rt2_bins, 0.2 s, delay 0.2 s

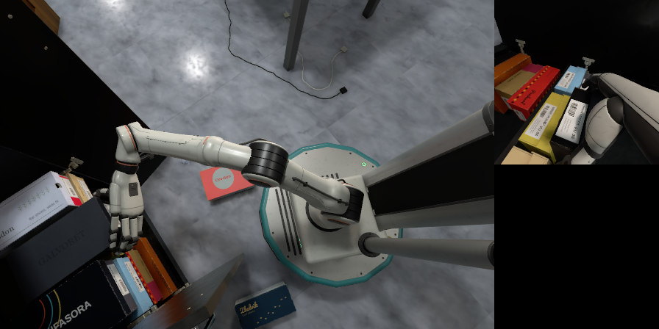R 808 -83 603, 83 36 -43, -40 92 -1, 136, tips 21 -33 164, 30 173 160, 6 170 164, -18 175 155, -39 161 135. Base. Camera 351 45 1468, -2 -26 -97, -98 18 -3

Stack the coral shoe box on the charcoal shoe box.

0 125 127 128 128 128 128 0 128 128 128 128 127 129 128 128 128 128 126 130 128 128 128 128 128 128
